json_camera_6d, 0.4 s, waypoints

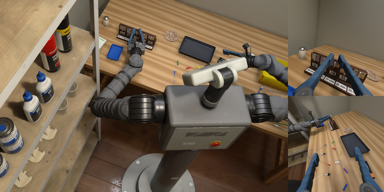R 424 -201 1720, -78 -13 62, 51 -70 50, 124. L -41 -384 1837, 3 -85 53, 100 6 4, 15. Camera 1495, 11 -50 -86
{"right": {"position": [0.424, -0.201, 1.720], "rotation": [-0.368, -0.701, -0.610, 0.509, -0.702, 0.498], "gripper": 0.124}, "left": {"position": [-0.041, -0.384, 1.837], "rotation": [0.068, -0.524, -0.849, 0.997, 0.059, 0.044], "gripper": 0.015}}

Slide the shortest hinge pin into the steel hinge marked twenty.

{"right": {"position": [0.424, -0.201, 1.720], "rotation": [-0.369, -0.701, -0.610, 0.509, -0.701, 0.498], "gripper": 0.124}, "left": {"position": [-0.040, -0.359, 1.792], "rotation": [0.085, -0.660, -0.747, 0.996, 0.060, 0.060], "gripper": 0.069}}
